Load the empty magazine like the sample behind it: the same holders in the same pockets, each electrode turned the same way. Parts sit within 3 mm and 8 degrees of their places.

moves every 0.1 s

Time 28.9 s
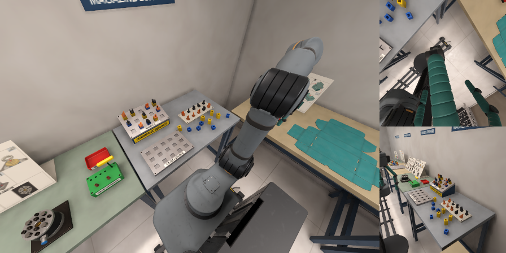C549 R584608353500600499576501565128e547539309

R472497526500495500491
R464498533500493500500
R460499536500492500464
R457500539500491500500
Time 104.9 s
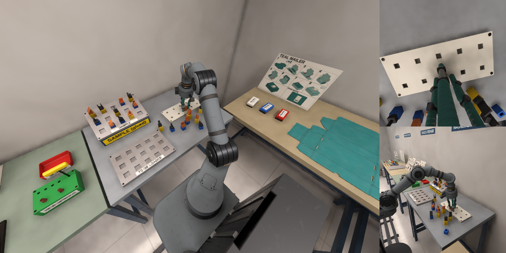C549 R490653430491599511534493594037e513565367

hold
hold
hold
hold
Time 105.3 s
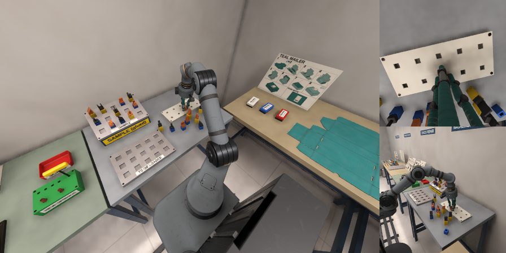C549 R490653430491599511534493594027e513565367

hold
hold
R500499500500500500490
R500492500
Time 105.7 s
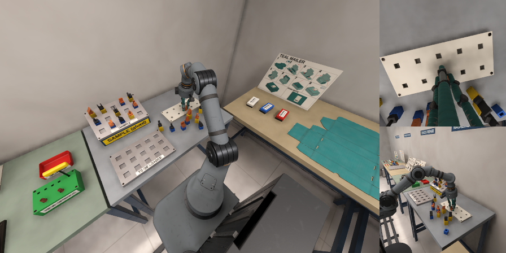C549 R490653430491599510534493594027e513565367

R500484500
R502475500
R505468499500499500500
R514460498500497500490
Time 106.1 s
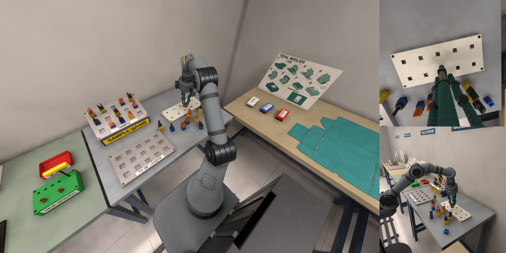C549 R492640430491599511533493594028e514562365

R525456496500495500491
R538462494500493499500
R548472493499490499500
R554484491499488500490
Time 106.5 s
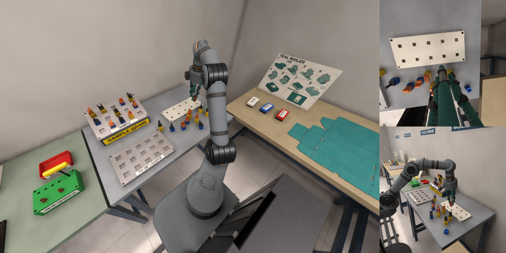C549 R509625427490599510521492597026e522556362

R556493491499487500500
R557499490500487499500
R556503490500487499500e533503495
R554509491500488499500
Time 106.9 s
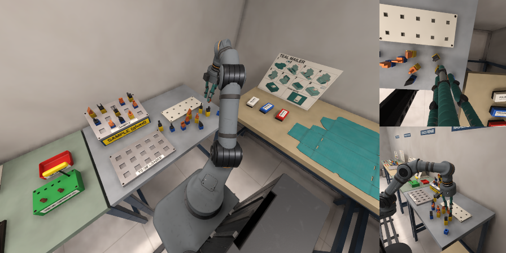C549 R534625422488599508501493600026e536556359

R552516492500490500500
R542525494499492500500
R530531496500495500500
R516528498500498499500
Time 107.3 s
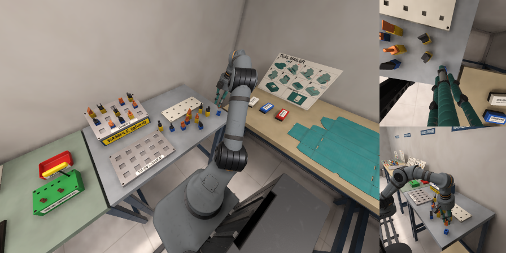C549 R550637420487599506491493599026e547559358

R506519499501499499500
R501510500
hold
hold
hold
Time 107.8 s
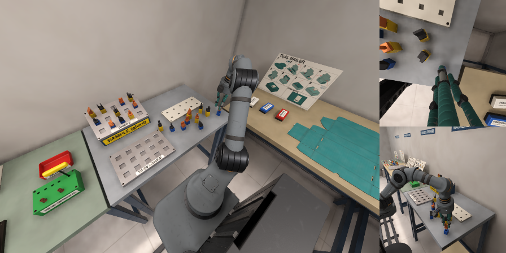C549 R551641420487599506490492599026e548560358

R500501500499500499500
R499503500498500498500
R499505500498500497500
R499505500
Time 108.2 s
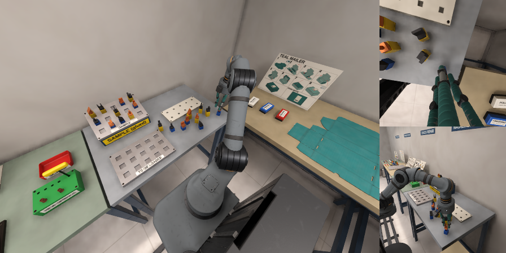C549 R551642420490599504490495599026e547560359

R500505499
R501505499
R500505500
R499505501
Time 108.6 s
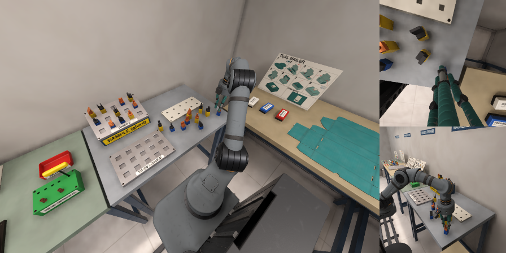C549 R551645420490599504490495599026e547561360

R500505501
R500505500
R500505499
R500504499
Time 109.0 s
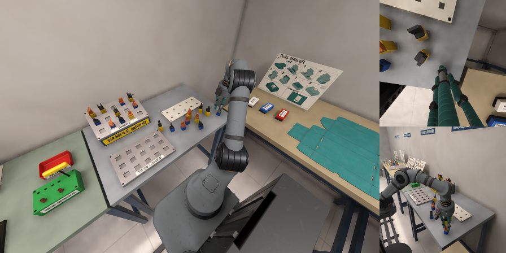C549 R551647420490599504490495599026e547561360

R500502500
hold
hold
R500500500
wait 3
R500500500500500500511
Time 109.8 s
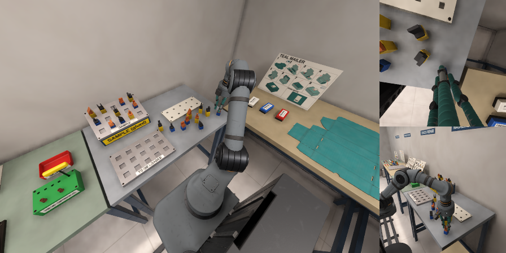C549 R551647420490599504490495599026e547561360

hold
hold
hold
hold
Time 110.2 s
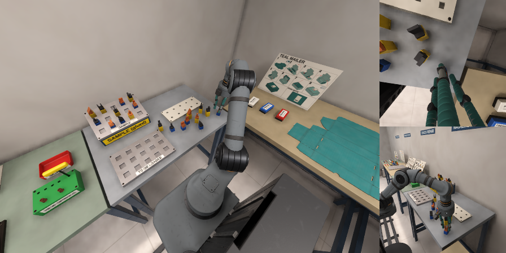C549 R551647420490599504490495599037e547561360

hold
R500497500
R500489500
R500480500499500499504
R501476499498500496500
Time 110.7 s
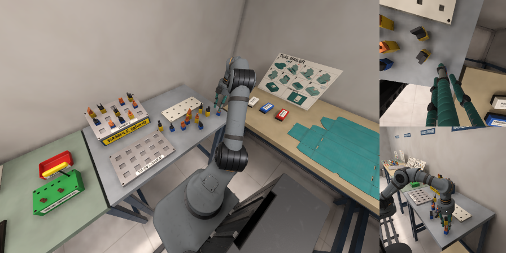C549 R551642420491600504490495599039e547560360

R503478499498501494500
R503491499497500494500
R503501499498500495500
R503504500499500497500
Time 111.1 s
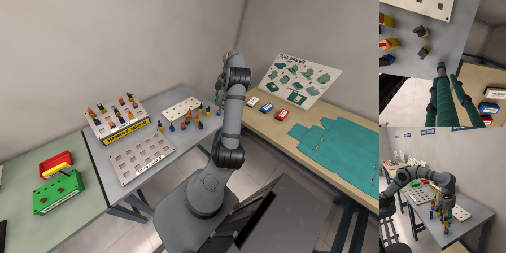C549 R552637419499600501490499600041e543560361

hold
R500500500
hold
hold
R499507500
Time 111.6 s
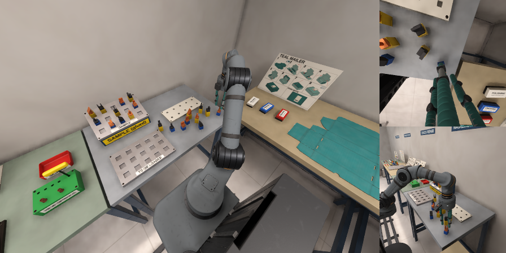C549 R552637419500600500490500600041e543560361

R499515500
R499523500
R499528500
R500526500
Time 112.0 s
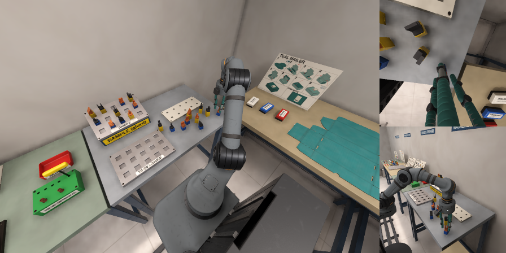C549 R552647419500600500490500599041e544562362

R500521500
R500514500
R500509500
R500504500
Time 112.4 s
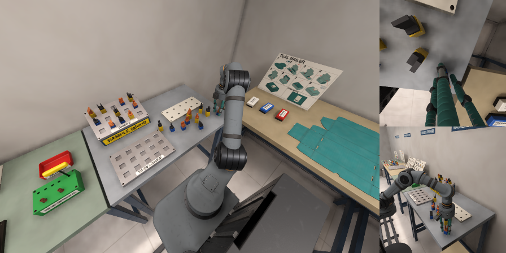C549 R552654419500600500490500599041e544563363

hold
hold
R500500500500500500483
hold
